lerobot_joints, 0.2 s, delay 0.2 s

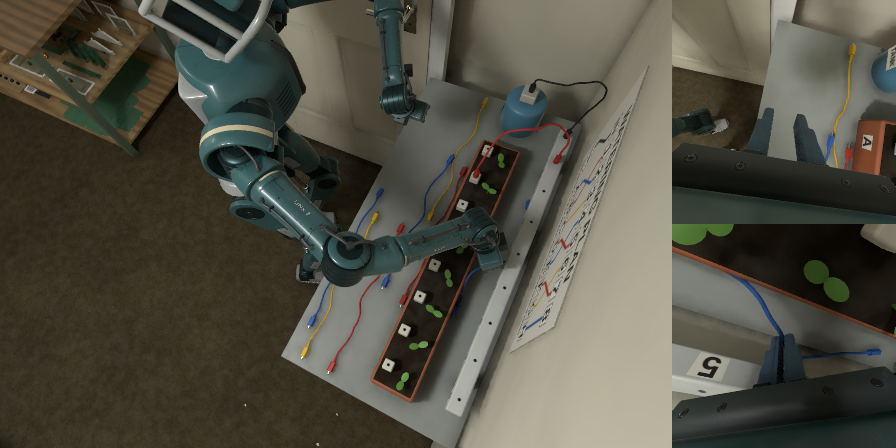R joints 87 52 -108 75 81 -57 22, 585 -393 905, 29 -8 -95, -8 99 -11, 4. L joints 92 4 -109 95 76 -98 -28, 432 39 947, 25 44 -86, 87 -50 0, 26. Torso joints 443. Base. Camera 338 -738 2026, -11 39 -92, 99 -3 -13
{"right_j1.pos": 87.5, "right_j2.pos": 52.2, "right_j3.pos": -108.0, "right_j4.pos": 74.5, "right_j5.pos": 81.0, "right_j6.pos": -56.9, "right_j7.pos": 22.3, "right_grip.pos": 4, "left_j1.pos": 92.3, "left_j2.pos": 3.9, "left_j3.pos": -109.0, "left_j4.pos": 94.6, "left_j5.pos": 76.1, "left_j6.pos": -97.7, "left_j7.pos": -28.3, "left_grip.pos": 24, "t1.pos": 442.9, "forward.pos": 0.0, "left.pos": 0.0, "turn_left.pos": 0.0}

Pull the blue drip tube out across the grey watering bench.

{"right_j1.pos": 89.6, "right_j2.pos": 49.4, "right_j3.pos": -107.4, "right_j4.pos": 71.1, "right_j5.pos": 85.2, "right_j6.pos": -65.5, "right_j7.pos": 3.4, "right_grip.pos": 5, "left_j1.pos": 92.3, "left_j2.pos": 3.9, "left_j3.pos": -109.0, "left_j4.pos": 94.6, "left_j5.pos": 76.2, "left_j6.pos": -97.7, "left_j7.pos": -28.3, "left_grip.pos": 24, "t1.pos": 442.9, "forward.pos": 0.0, "left.pos": 0.0, "turn_left.pos": 0.0}
